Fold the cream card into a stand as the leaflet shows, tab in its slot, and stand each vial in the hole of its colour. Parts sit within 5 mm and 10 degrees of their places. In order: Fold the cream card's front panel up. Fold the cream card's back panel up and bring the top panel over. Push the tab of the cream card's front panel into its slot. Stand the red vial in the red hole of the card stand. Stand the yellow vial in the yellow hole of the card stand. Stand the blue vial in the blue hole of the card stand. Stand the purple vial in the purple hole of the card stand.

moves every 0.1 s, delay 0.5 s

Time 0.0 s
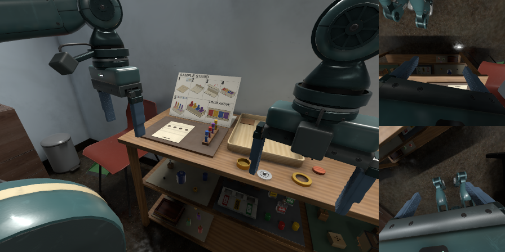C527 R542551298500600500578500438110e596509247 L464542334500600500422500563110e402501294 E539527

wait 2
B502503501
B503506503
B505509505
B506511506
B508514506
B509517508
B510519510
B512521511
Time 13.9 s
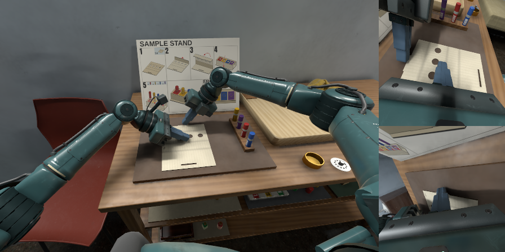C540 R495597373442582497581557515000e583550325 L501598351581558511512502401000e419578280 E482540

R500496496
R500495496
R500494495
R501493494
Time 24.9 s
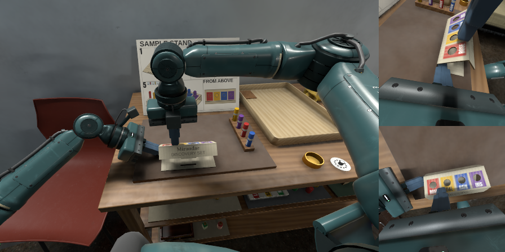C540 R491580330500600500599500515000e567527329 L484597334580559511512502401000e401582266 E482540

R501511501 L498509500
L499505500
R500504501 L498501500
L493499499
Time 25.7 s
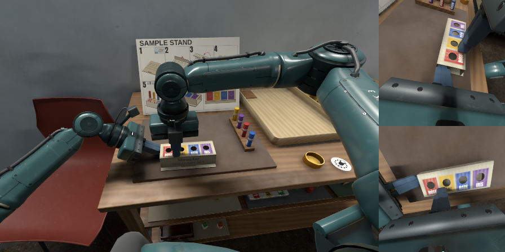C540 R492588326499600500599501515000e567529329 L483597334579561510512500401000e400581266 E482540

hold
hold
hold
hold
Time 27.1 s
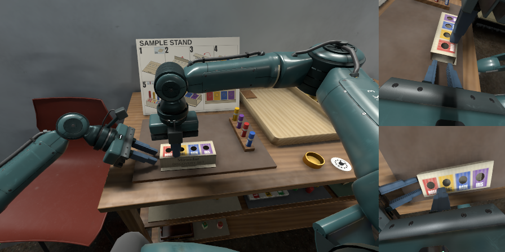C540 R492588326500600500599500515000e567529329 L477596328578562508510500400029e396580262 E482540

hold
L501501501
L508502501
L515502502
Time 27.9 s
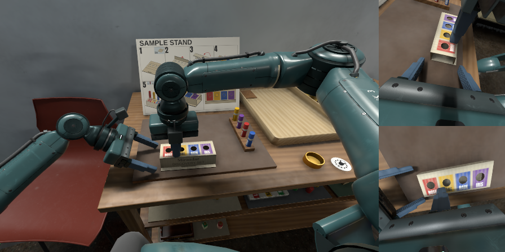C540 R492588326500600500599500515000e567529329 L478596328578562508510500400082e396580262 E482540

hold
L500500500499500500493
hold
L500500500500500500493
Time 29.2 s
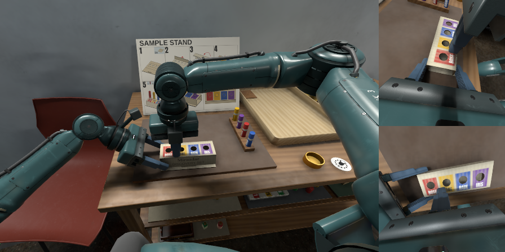C540 R492588326500600500599500515000e567529329 L485597329578562507510500400065e399581265 E482540

R500506501 L500500499500500500493
R500507501
R501507500
R501508500
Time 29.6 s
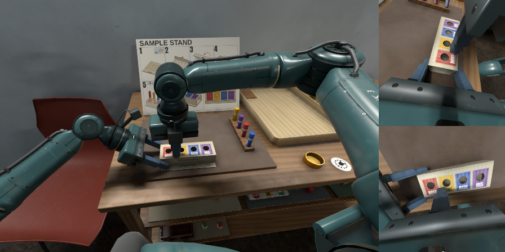C540 R492589326500600500599500515000e567529329 L485597329578562508510500400059e399580265 E482540

hold
hold
R501497500500500499527 L500500499498500499517
R501485501
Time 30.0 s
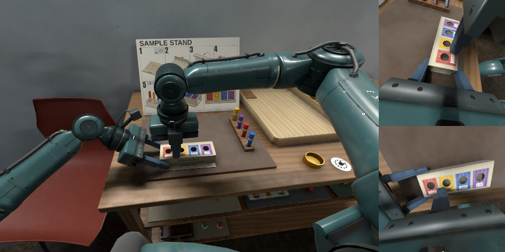C540 R492589326500600500599500515000e567530329 L485597329578562508510501401059e399580265 E482540

R505474503500500500500
R512472506 L499500500
R523480512 L492496499
R533490517500501500500 L484491498
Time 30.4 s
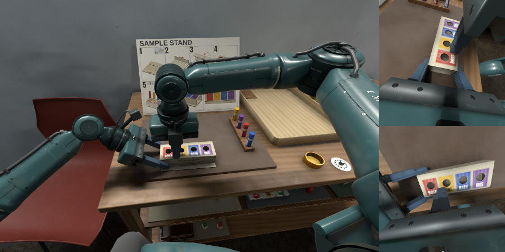C540 R492589326499600500599500515000e567530329 L485597329578562509510501401059e399580265 E482540

R542496521 L476485497499500500500
R547499523500501500500e540504485 L472480496
R548501523e539502482 L470474495
R548501524500502499500e537504481 L470469495
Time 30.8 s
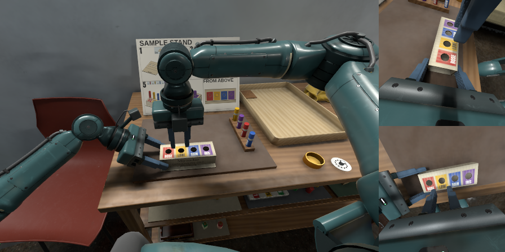C540 R496579327500600500599500515027e570526328 L485597329578562508510500400068e399580265 E482540

R549500524 L473469495
R547500523 L477473495
R545501522500501500500 L481478496
R540501520 L486484498
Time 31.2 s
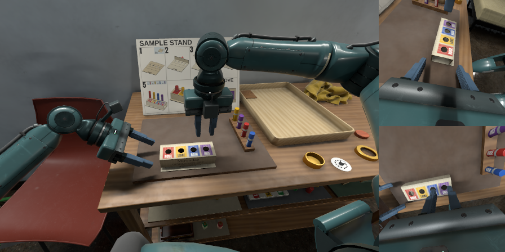C540 R514577337499600500599501513027e586527323 L474590327578562507510499401076e394577262 E482540

R531500515500501499500 L493492499
R522500511
R511500506 L500500500500500499500
hold
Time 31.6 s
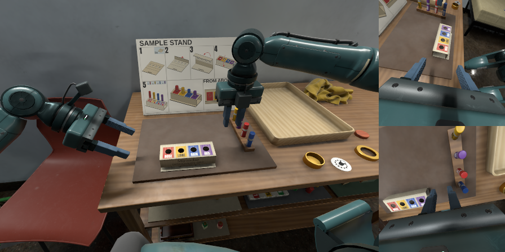C540 R535577347500600500599500512027e601530314 L462577325578562507510499401076e388571259 E482540

R500500500
hold
hold
R499510499
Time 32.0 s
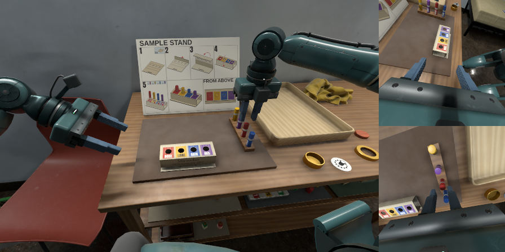C540 R547577353500600500599500511027e608532309 L460574325578562507510499401076e386569258 E482540

R498519498
R498521498
R499517499
R500510500
hold
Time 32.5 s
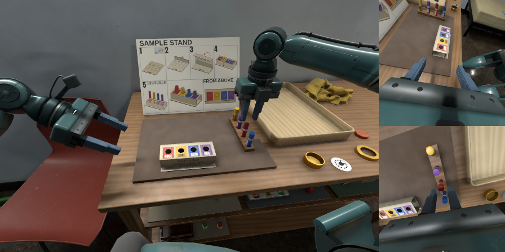C540 R548578354500600500599500511027e608532309 L460574325579561507510499401076e386569258 E482540

R500501500
hold
hold
hold
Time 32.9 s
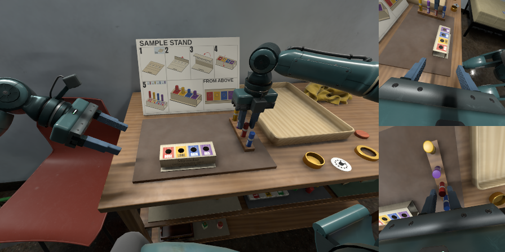C540 R547586353500600500599500511027e608535309 L460574325579561507510498401076e386569258 E482540

R500499500500500500483
hold
R500500500
hold
R500495500
R500485500e500491499
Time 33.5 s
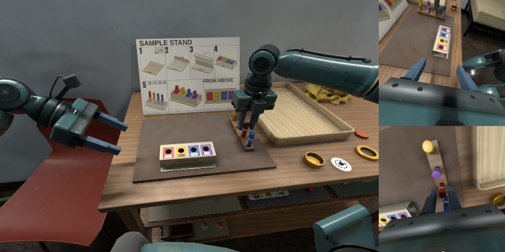C540 R547586353500600500599500511027e608535309 L460574325579561507510499401076e386569258 E482540

R499475500
R497471499
R490475497
R482483493
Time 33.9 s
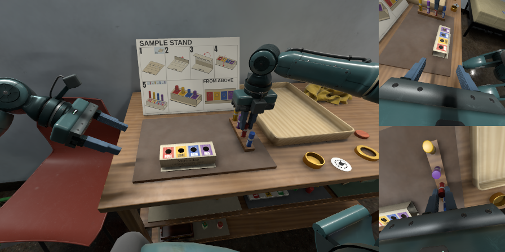C540 R547586353500600500599500511015e608535309 L460574325579561507510499401076e386569258 E482540

R472491490
R463496486
R457499484500500501500
R455500483e473493517
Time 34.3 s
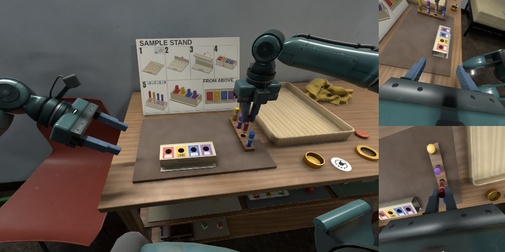C540 R547577353500600500599500511015e608531309 L460574325579561507510498401076e386569258 E482540

R453500482e469490517
R453500482
R453500482
R453500483
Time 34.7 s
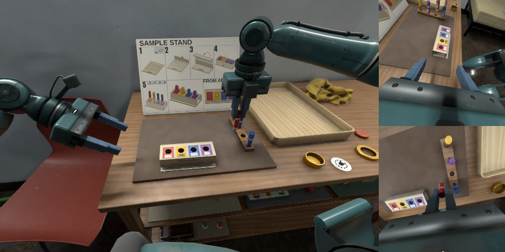C540 R535572348501600500599499511015e601528314 L460573325579561507510499401076e386569258 E482540

R455499484
R457500484e461493509
R463501486e465494506
R471501489e475495503
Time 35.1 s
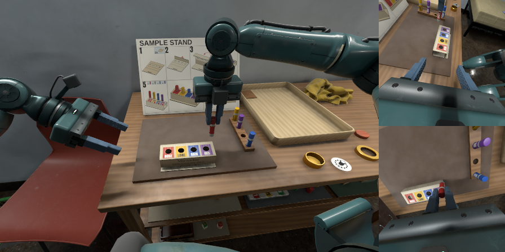C540 R515572340500600500599500511015e588525322 L460573325579561507510499401076e386569258 E482540

R480504492e482499502
R489508496
R496509498
hold
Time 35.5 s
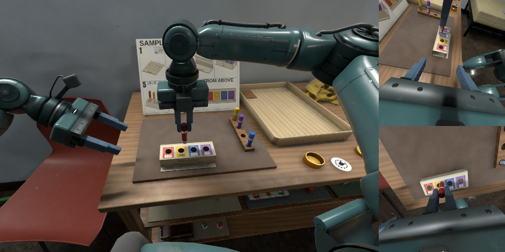C540 R495572333500600500599500511015e570523327 L460574325579561507510499401076e386569258 E482540

R500501500
hold
hold
hold
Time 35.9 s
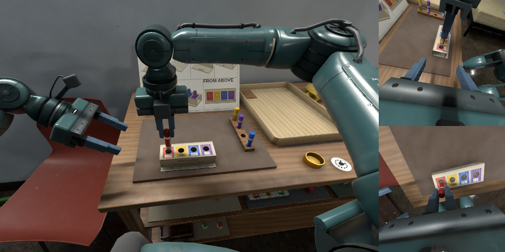C540 R486573329500600500599500510015e561522328 L460573325579561507510499401076e386569258 E482540

R501501500
R501502500
R500503500
R500504500
R500505500
R500505500
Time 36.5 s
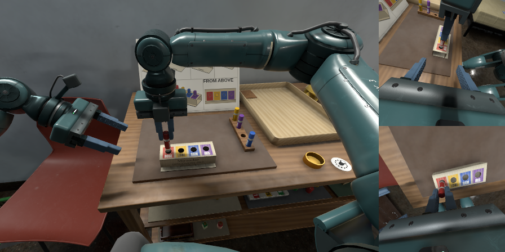C540 R486575329500600500599500511015e561523328 L460573325579561507510499401076e386569258 E482540

R500505500
R500505500
R500505500
R500505500
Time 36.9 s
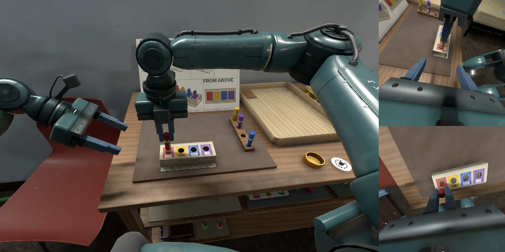C540 R486576329500600500599500511015e561523329 L460573325579561507510499401076e386569258 E482540

R500505500
R500506500
R500506500
R500505500
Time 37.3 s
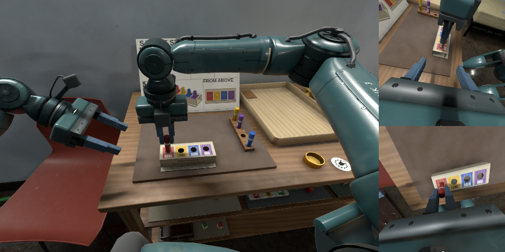C540 R486579329500600500599500511015e561524329 L460573325579561507510499401076e386569258 E482540

R500505500
R500505500
R500505500
R500505500
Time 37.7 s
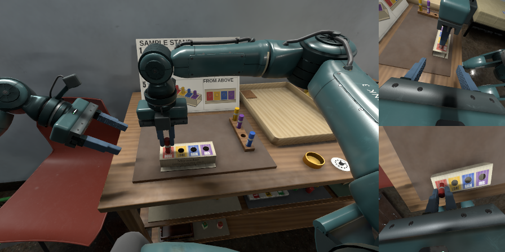C540 R486581329500600500599500510015e561526329 L460573325579561507510499401076e386569258 E482540

R500505500
R500505500
R500504500
hold
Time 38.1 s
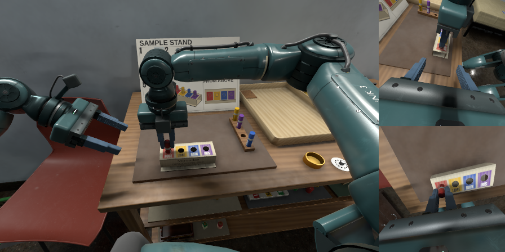C540 R486583329500600500599500510015e561527329 L460573325579561507510499401076e386569258 E482540

hold
R500502500500500500512
hold
hold
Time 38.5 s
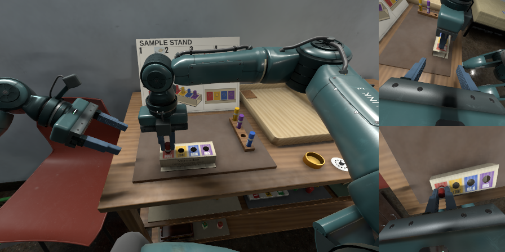C540 R486585329500600500599500510015e561528329 L460573325579561507510499401076e386569258 E482540

hold
R500494500
R500484500
R501478501
R504478503
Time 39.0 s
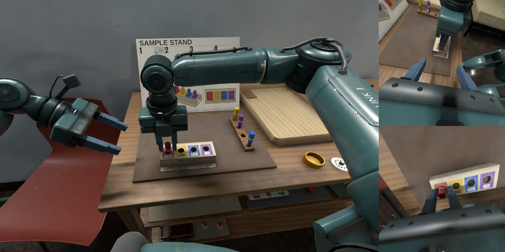C540 R486586329500600500599500510027e561528329 L460573325579561507510498401076e386569258 E482540

R509483508
R516491513
R525497519e523498496
R532500525
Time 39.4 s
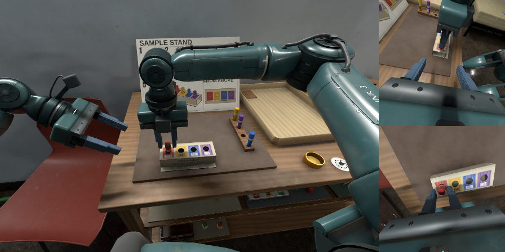C540 R486582329500600500599500511027e561527329 L460573325579561507510499401076e386569258 E482540

R536501528
R539503530
R540502531
R539501531
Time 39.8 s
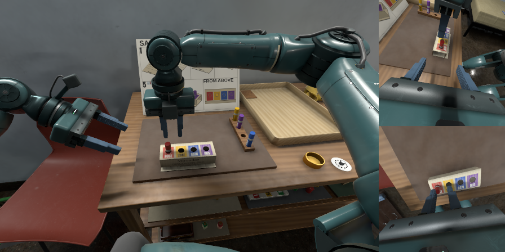C540 R491576333500600500599500511027e565524328 L460573325579561507510499401076e386569258 E482540

R539501530e522501491
R539502530500500499500
R539501530
R540502531
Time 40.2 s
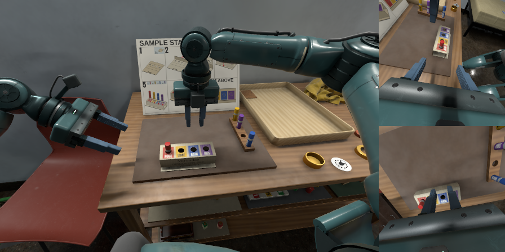C540 R505576344499600500599501510027e578526326 L460573325579561507510499401076e386569258 E482540

R537501529
R534501526
R528501521
R521501516
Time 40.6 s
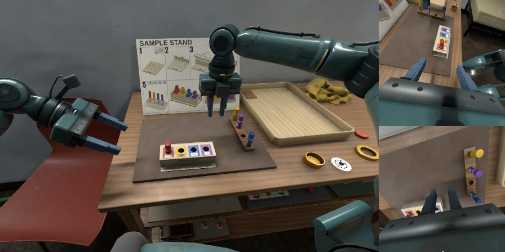C540 R524577360500600500599500511027e588528322 L460574325579561507510499401076e386569258 E482540

R513500511500500500500
hold
hold
hold
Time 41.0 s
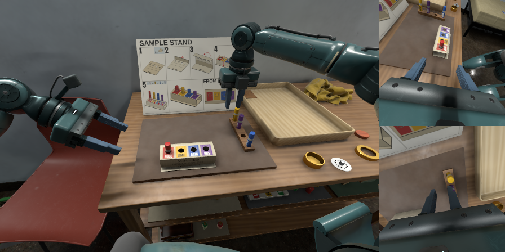C540 R540577372500600500599500511027e593530320 L460574325579561507510499401076e386569258 E482540

R500500500
hold
hold
R500509499
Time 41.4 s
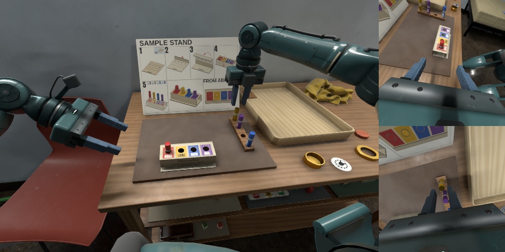C540 R544577375499600500599501511027e594531319 L460574325579561507510499401076e386569258 E482540

R500518499e502502499
R500521499e501503500
R500517500
R500511500
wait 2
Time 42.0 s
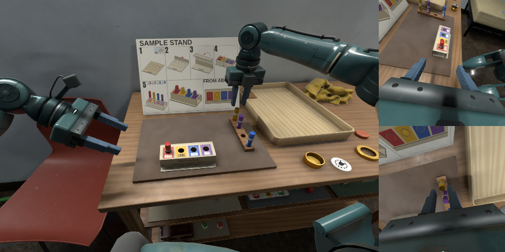C540 R544578375499600500599501511027e594531319 L460574325579561507510499401076e386569258 E482540

hold
R501500500500500500483
hold
hold
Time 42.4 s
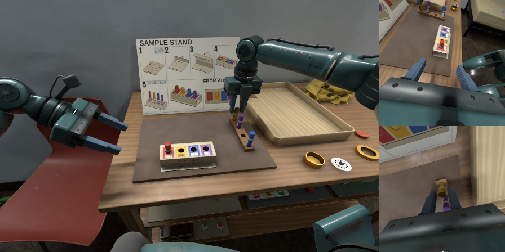C540 R544586375500600500599500511027e595533319 L460573325579561507510498401076e386569258 E482540

hold
hold
hold
R499494500
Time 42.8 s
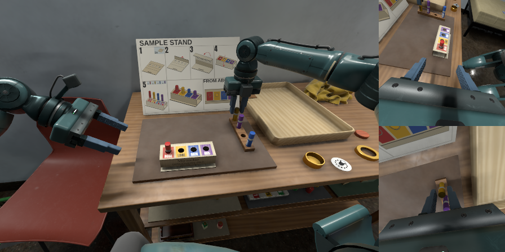C540 R544586375500600500599500511022e595533319 L460573325579561507510499401076e386569258 E482540

R499484500
R499476499
R497472497
R492476493
R484483487
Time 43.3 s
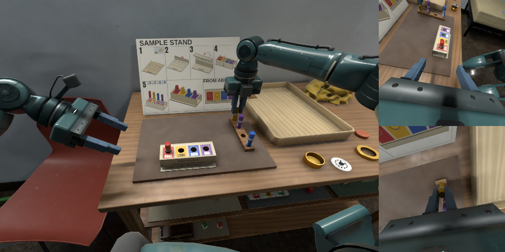C540 R544586375500600500599500511015e595533319 L460573325579561507510499401076e386569258 E482540

R477492480
R470497473
R466499469e493494503
R463500467
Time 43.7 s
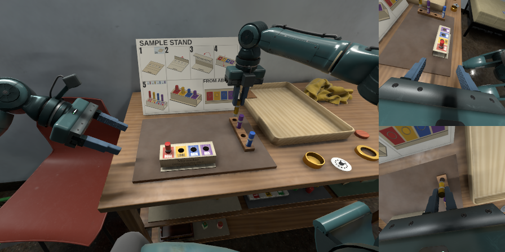C540 R544577375499600500599501511015e594530319 L460573325579561507510499401076e386569258 E482540

R463500467
R462500466
R463500467
R462500466e477492508
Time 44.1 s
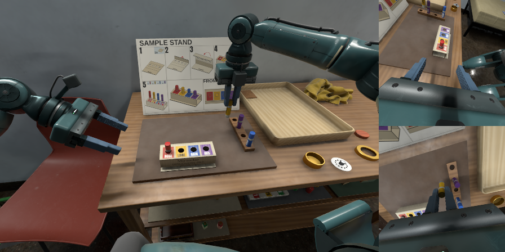C540 R534572366500600500599500511015e593528320 L460573325579561507510498401076e386569258 E482540

R464500468500500500500
R466500469
R470501473
R476501479
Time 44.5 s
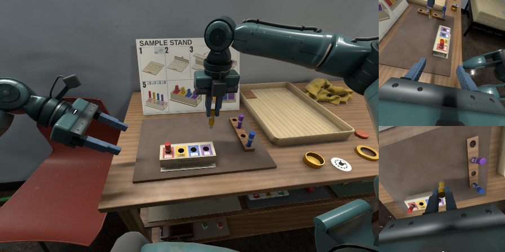C540 R516572349500600500599500511015e587526322 L460574325579561507510498401076e386569258 E482540

R484504485
R492509492
R497509497
hold
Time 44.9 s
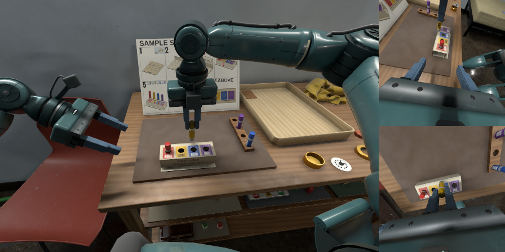C540 R501572335501600500599499511015e577523326 L460574325579561507510498401076e386569258 E482540

R500501500
hold
hold
hold
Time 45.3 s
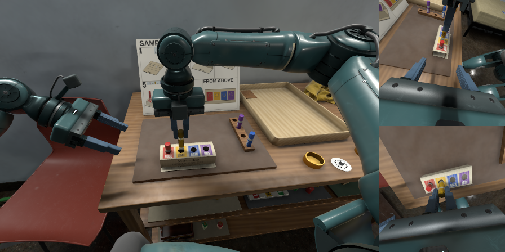C540 R495575330501600500599499511015e570523327 L460574325579561507510499401076e386569258 E482540

R500500500
R499501500
R499502500
R500503500
R500504500
R500504500
R500505500
R500505500
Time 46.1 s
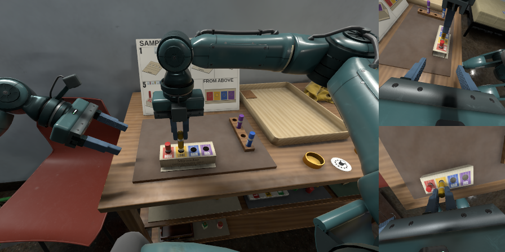C540 R495576330500600500599500511015e570524327 L460574325579561507510499401076e386569258 E482540

R500505500
R500505500
R500506500
R500506500
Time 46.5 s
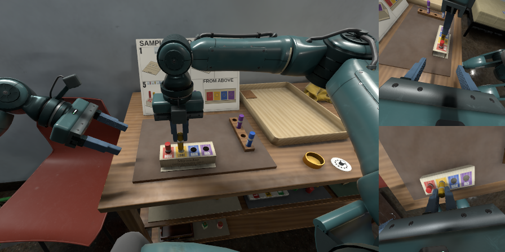C540 R495577330500600500599500511015e570525328 L460574325579561507510499401076e386569258 E482540

R500505500e500500500
R501504500e501497499
R500505500e501500500
R500505500
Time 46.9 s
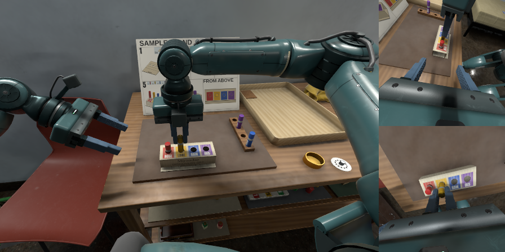C540 R495580330500600500599500511015e570526328 L460574325579561507510499401076e386569258 E482540

R500505500
R500505500
R500505500
R500505500
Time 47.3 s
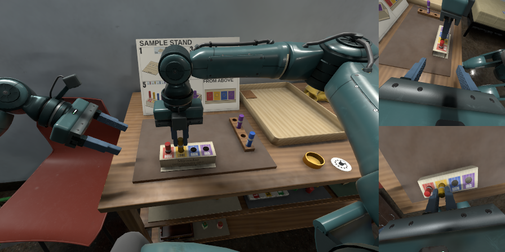C540 R495582330500600500599500511015e570526328 L460574325579561507510499401076e386569258 E482540

R500504500
R500502500
hold
hold
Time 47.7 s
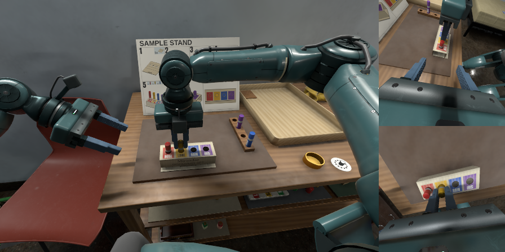C540 R495584330500600500599500510015e570527328 L460574325579561507510499401076e386569258 E482540

R500501500500500500512
hold
hold
hold
R500494500
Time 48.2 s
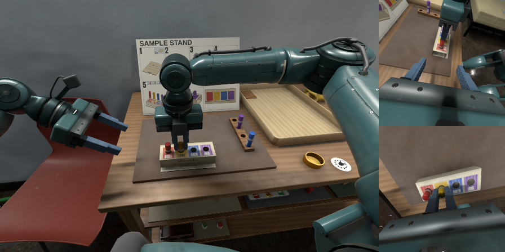C540 R495586330500600500599500510015e570528328 L460574325579561507510499401076e386569258 E482540

R500484500
R502477501
R505477502
R512483503
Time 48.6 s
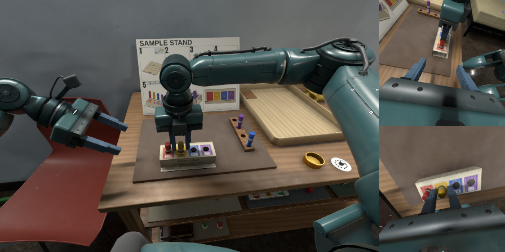C540 R495586330500600500599500510027e570528328 L460574325579561507510498401076e386569258 E482540

R522492504
R533499506
R542501509e538504487
R547501510e543503482
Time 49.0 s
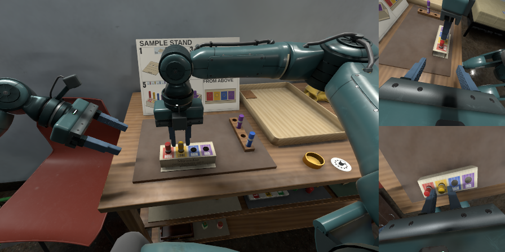C540 R495580330500600500599500511027e570526328 L460574325579561507510499401076e386569258 E482540

R549501510
R550501510
R549502510
R548502510
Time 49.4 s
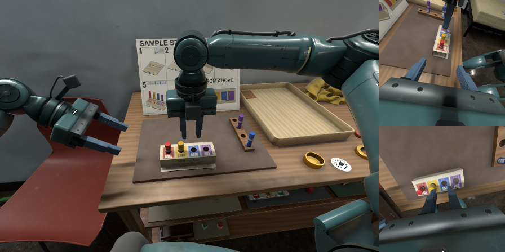C540 R504576332500600500599500510027e579525325 L460574325579561507510499401076e386569258 E482540

R544501509
R535500508
R527501506
R517501504
